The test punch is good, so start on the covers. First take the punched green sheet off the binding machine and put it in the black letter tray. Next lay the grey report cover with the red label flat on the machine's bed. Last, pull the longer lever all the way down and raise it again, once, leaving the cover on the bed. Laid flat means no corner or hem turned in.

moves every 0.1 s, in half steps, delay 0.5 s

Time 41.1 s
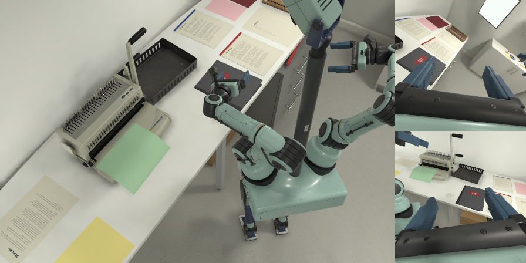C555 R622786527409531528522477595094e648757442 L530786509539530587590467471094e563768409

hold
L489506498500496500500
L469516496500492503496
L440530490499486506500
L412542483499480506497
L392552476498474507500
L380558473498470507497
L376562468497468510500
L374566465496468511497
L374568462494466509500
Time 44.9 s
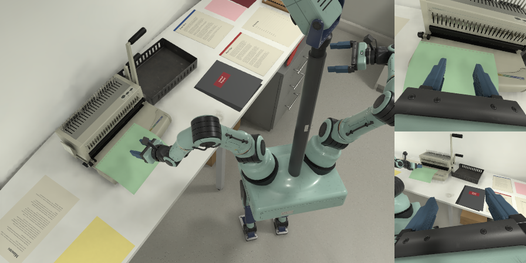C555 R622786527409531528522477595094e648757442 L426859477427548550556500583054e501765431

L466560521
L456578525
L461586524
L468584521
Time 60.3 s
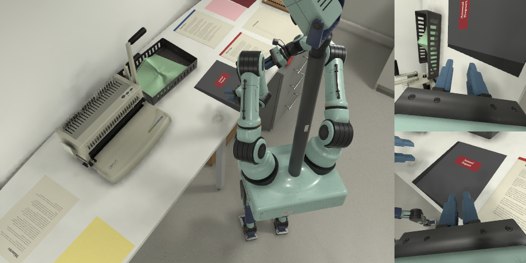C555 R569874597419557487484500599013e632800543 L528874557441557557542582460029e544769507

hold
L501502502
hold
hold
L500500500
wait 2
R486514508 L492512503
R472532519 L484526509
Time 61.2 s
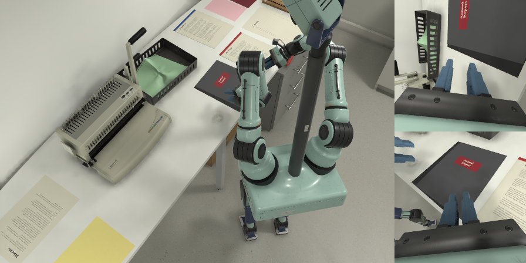C555 R569874597419557487484500599013e632800543 L528874557441558557542582460029e544770507

R453556530 L473546518
R442570539 L467558522
R447574532 L470564520
R462572523 L478562514
R481560512 L488552507500500500500
R494548505 L494540505
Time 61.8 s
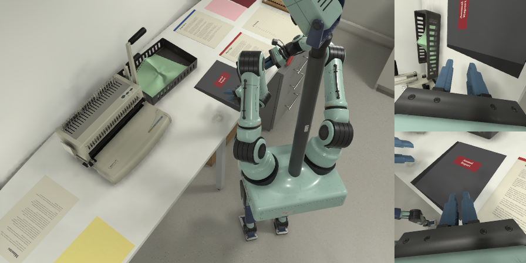C555 R568875598419557487484500599013e631802544 L527875557441558557542582460029e544771508

L498524501
R503514500
R516514491 L500512500
R531514482
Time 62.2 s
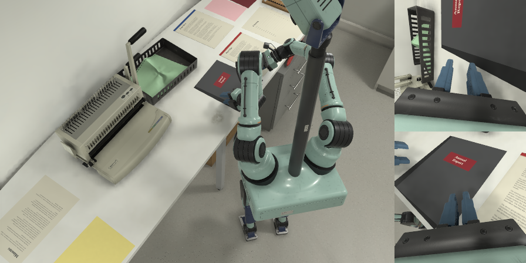C555 R560886603419557486483500599013e624816548 L523885560441558557542582460029e545778516

R547514470
R558514464499498496500
R563514460
R563514460
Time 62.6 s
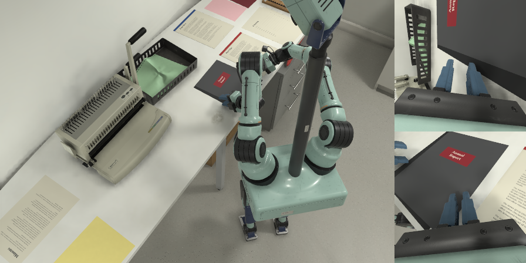C555 R559891604418556487483499599013e623821549 L522889561441557557541582461028e545782519

R555514464
R547514470499498496500
R532514479
R520510487 L500508500
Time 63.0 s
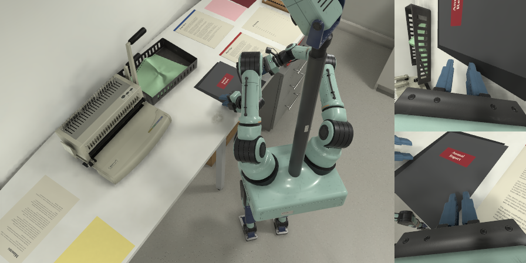C555 R564891601418556487484499599013e628816548 L522889561441556557541583462027e546782519

R511496494 L500492500
R509474498498498497504 L504474499497500500505
R517446500499500498500 L527458492
R530418503500504500510 L556450485500502503508
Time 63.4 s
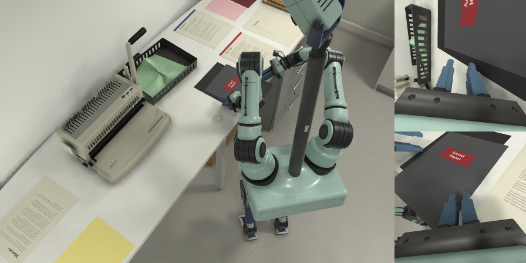C555 R572891595418556487483499599013e634811547 L522889561441556557541583462027e545782519

R552408503502508499500 L590458477502504503500
R570404507499512498507 L612470473504506505507
R582404509499514498500 L624480472504508505500
R587404509500514500508 L629484468504508505507e590500480
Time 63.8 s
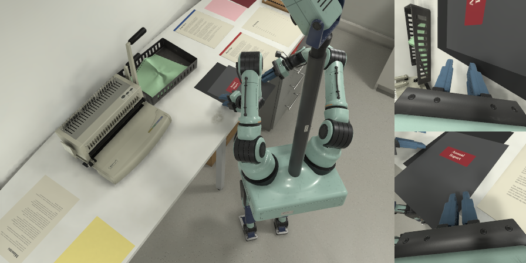C555 R575890594419557486483500598015e635809546 L522888561441557557542582461033e545781518

R589404508500516500500 L630486467504506505500
R588406507500514500505 L630488467505506504506
R580410507500514500500 L624506469506506505500
R572422506500512500500 L613530470508506507500
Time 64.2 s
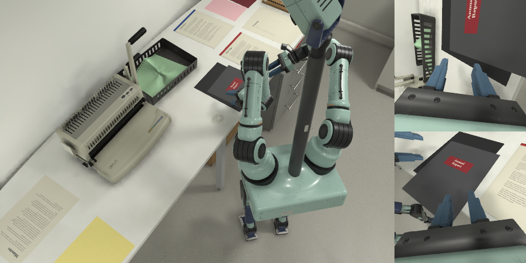C555 R581877594419557489486500599032e639798542 L533881558441556558540583461048e550776513

R556438505500510500500 L584560475510504510500
R541456504 L553576480510502510500
R524474502498504501500 L525574486509502508500
R511486502498502501503 L511558492506502505500
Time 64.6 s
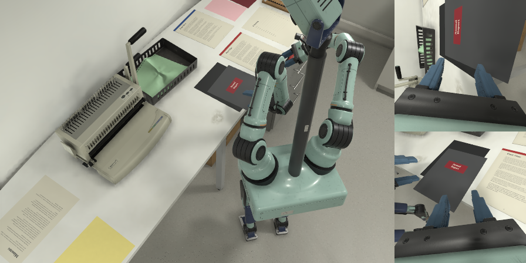C555 R595861596418557496495500600045e646788535 L554878553442553562536585461061e564776510

L504536495
hold
hold
hold
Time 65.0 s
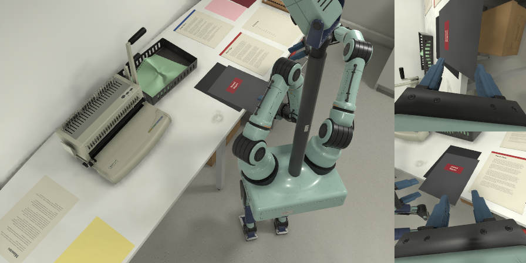C555 R605850596418558501501500600045e650782529 L569885548441547566531588465061e580786510

hold
hold
hold
L486502515
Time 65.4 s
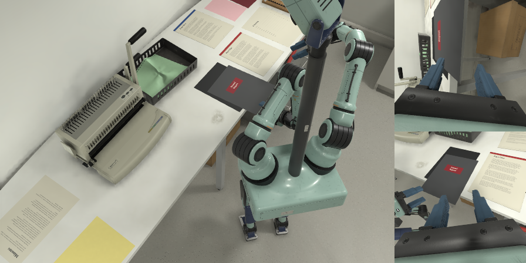C555 R606849596418557501501500600048e650782529 L570892547441544568529590467061e586794511

L473502530
L459504546
L454504552
L457504550
L462502543
L476502528
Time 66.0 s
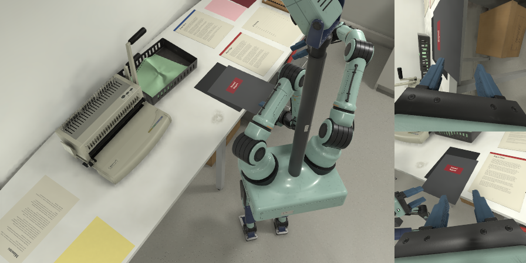C555 R606849596418557501501500600048e650782529 L570893548441544568529590467061e586794511

hold
L496500505500500500500
L498500501500500500480
hold
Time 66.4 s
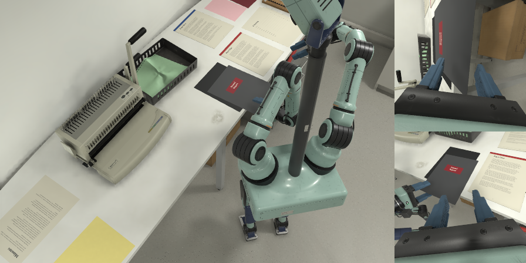C555 R606849596418557501501500600048e650782529 L563893556441544567529590467061e582794515

hold
hold
L500500500500500500479
hold
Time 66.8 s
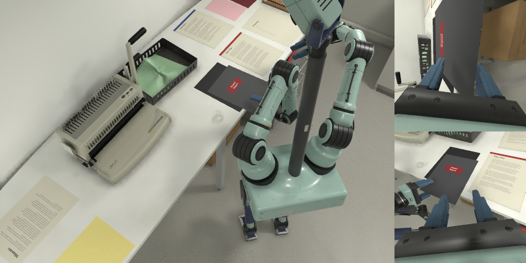C555 R606849596418557501501500600048e650782529 L561893559441544568529590467061e579794516

L502500499500500500480
hold
hold
hold
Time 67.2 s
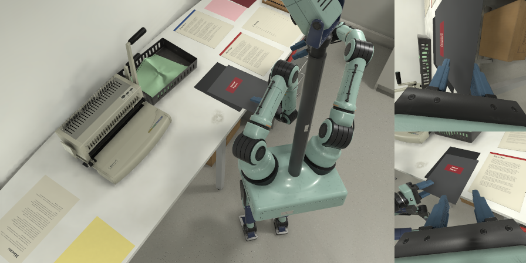C555 R606849596418557501501500600048e650782529 L560893559441544567529590467026e579794516

hold
L495478504504498505500
L489452506509496508500
L483414510515492514500
L476386511519490518500
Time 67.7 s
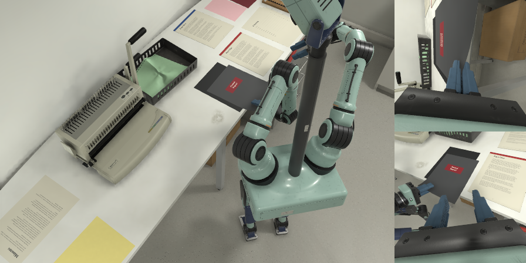C555 R606849596418557501501500600048e650782529 L561893559441544568529590467006e579794516

L466366508521484522500
L454358502522480523500
L441360494520474523500
L428364487518468521500
L413374478516462521500
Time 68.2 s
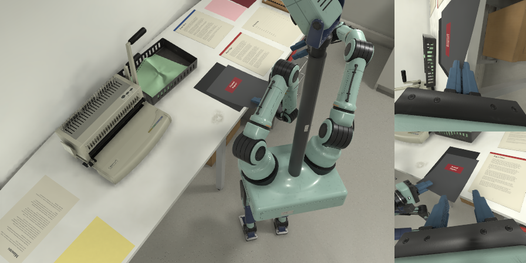C555 R606849596418557501501500600048e650782529 L559888559438540568526592471006e579792515

L404384469513456518500
L397394463509454516500
L393404458508452514500
L390412453505450514500
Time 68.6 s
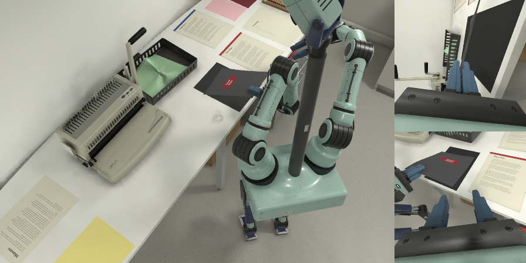C555 R606849596418557501501500600048e650782529 L553866560428524565518597483006e575781509

L386420448504450512500
L384428442503448510500
L381436435503448510500
L380446427502448509500
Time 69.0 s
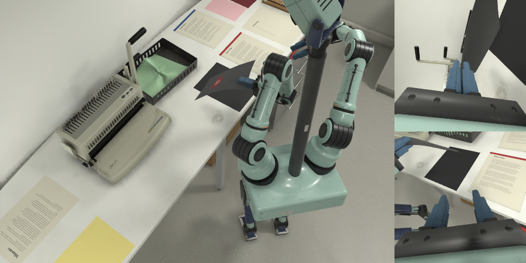C555 R606849596418557501501500600048e650782529 L539847557414512550511599494006e567772504

L380454423500450507500
L378466417499452506500
L378474414499454506500
L380484410500454503500
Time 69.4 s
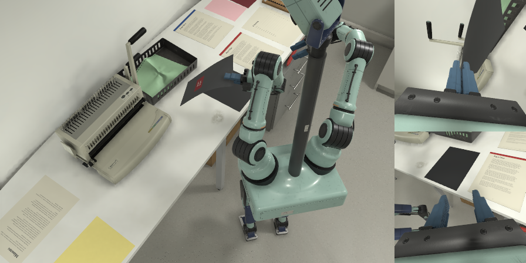C555 R606849596418557501501500600048e650782529 L521834549403506525505600499006e556767501

L380492407500454503500
L382496406500456500500
L382498406500456500500
L385498407500458500500
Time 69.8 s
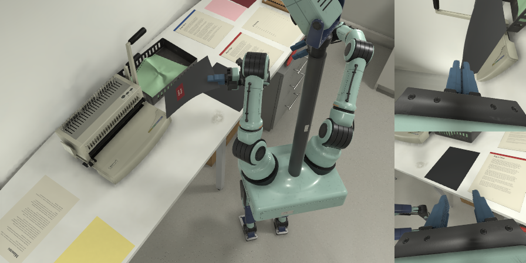C555 R606849596418557501501500600048e650782529 L504826539400502501502600500006e545763499

L386498408500458500500
L392498413500460500500
L403498421500462500500
L422498436501470502500
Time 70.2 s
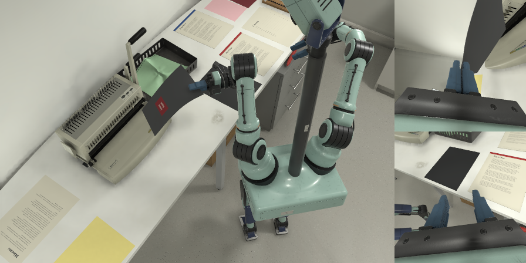C555 R606849596418557501501500600048e650782529 L482824523404500472500600500006e535762497

L442498453501478502500
L467498472
hold
L495500496
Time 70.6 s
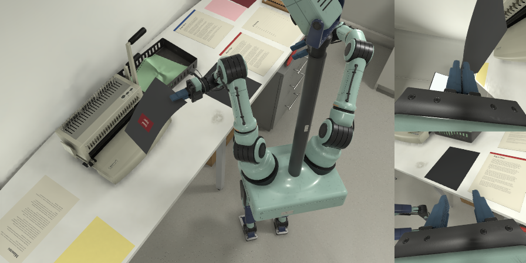C555 R606849596418557501501500600048e650782529 L466823511412500453500600500006e525763495

hold
hold
L500500500
hold
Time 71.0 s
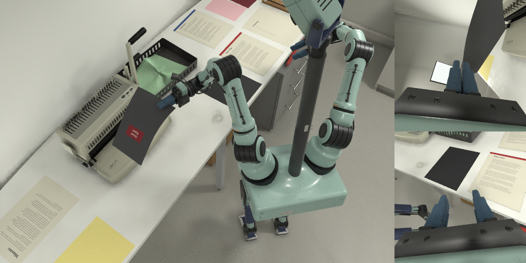C555 R606849596418557501501500600048e650782529 L453823500421500439500600500006e521765495

L496512498
L491534494500500497500
L485566494502500493500
L482600496503500488500
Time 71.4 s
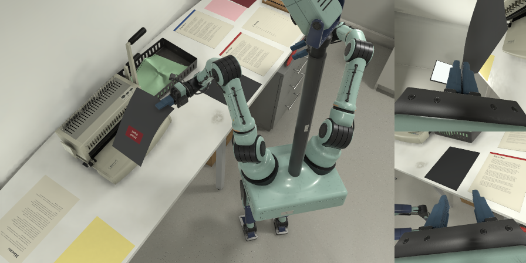C555 R606849596418557501501500600048e650782529 L452823500421500438500600500006e520765495

L488626504506500481500
L497642512507500472500
L506644518509500466500
L510636517511500462500
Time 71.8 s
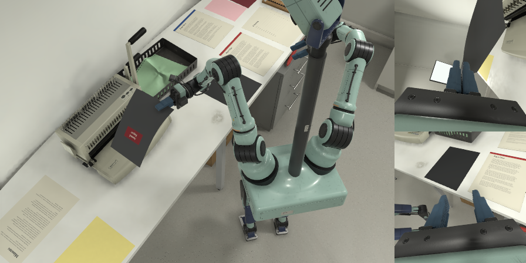C555 R606849596418557501501500600048e650782529 L451826499421500438500600500006e520765496

L511618514510500460500
L508596511511498462500
L507576510511498462500
L505562506512498463500
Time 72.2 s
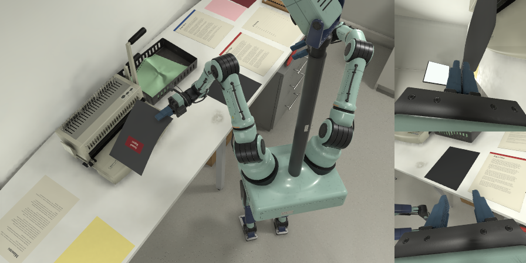C555 R606849596418557501501500600048e650782529 L449845500422510438511599502006e520773507

L505554506512498466500
L504550505512498466500
L499548508512498469500
L492542513511500472500
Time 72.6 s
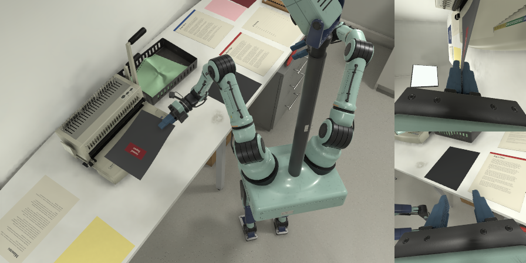C555 R606849596418557501501500600048e650782529 L451864503426529439531595507006e517780512

L480532520509500478500
L471520524
L462508529
L457504530
